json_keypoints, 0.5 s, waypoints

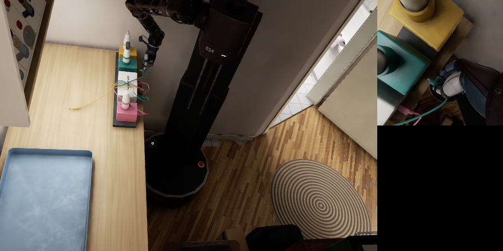R -63 -343 49, 80 20 -57, -52 -27 -81, 6, tips 14 30 103, 20 49 105, 6 49 105, -9 36 47, -18 35 42. Base. Camera 1213 37 1290, -64 -2 -77, -32 92 24
{"arm": {"points": [-158.4, -366.7, 117.9, -56.2, -339.6, 59.8, -69.7, -346.7, 38.6], "thumb": [14.1, 30.5, 103.5], "index": [19.9, 49.4, 105.2], "middle": [6.0, 48.9, 104.6], "ring": [-8.9, 36.3, 47.0], "little": [-18.4, 34.8, 42.4]}, "base": [0.0, 0.0, 0.000]}

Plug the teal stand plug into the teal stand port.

{"arm": {"points": [-161.0, -359.4, 114.8, -57.7, -340.0, 56.0, -67.7, -346.2, 39.8], "thumb": [15.3, 46.8, 97.1], "index": [18.1, 39.7, 101.6], "middle": [5.0, 41.0, 100.5], "ring": [-9.0, 36.5, 46.9], "little": [-18.1, 34.8, 42.3]}, "base": [0.1, 0.1, 0.000]}
